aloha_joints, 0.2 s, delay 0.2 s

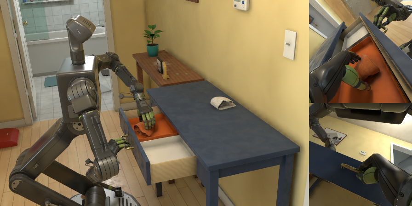R joints 19 37 -117 99 59 96 -55, 203 -44 49, 82 56 -10, 9 5 99, 0, tips 16 41 124, 22 55 127, 4 46 122, -13 47 121, -28 49 109. L joints 66 71 -102 126 82 -25 -26, 316 152 41, 4 -14 -99, -28 95 -15, 88, tips 15 5 124, 21 -98 125, 4 -98 125, -13 -98 122, -28 -98 106. Torso joints 292. Base. Camera 215 -1624 896, 9 92 -38, 99 -11 -5
[1.154, 1.231, -1.773, 2.206, 1.423, -0.433, -0.457, 0.92, 0.015, 0.005, 0.124, 0.021, -0.098, 0.125, 0.004, -0.098, 0.125, -0.013, -0.098, 0.122, -0.028, -0.098, 0.106, 0.338, 0.644, -2.035, 1.723, 1.032, 1.669, -0.957, 0.00, 0.016, 0.041, 0.124, 0.022, 0.055, 0.127, 0.004, 0.046, 0.122, -0.013, 0.047, 0.121, -0.028, 0.049, 0.109, 0.292, 0.000, 0.000, 0.000]

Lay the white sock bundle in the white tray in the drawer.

[1.252, 1.291, -1.693, 2.308, 1.504, -0.558, -0.406, 0.92, 0.015, 0.005, 0.125, 0.020, -0.098, 0.125, 0.004, -0.098, 0.125, -0.013, -0.099, 0.122, -0.028, -0.098, 0.106, 0.332, 0.648, -2.040, 1.726, 1.023, 1.674, -0.960, 0.01, 0.021, 0.080, 0.100, 0.018, 0.021, 0.108, 0.005, 0.042, 0.120, -0.013, 0.047, 0.121, -0.026, 0.047, 0.108, 0.292, 0.000, 0.000, 0.000]
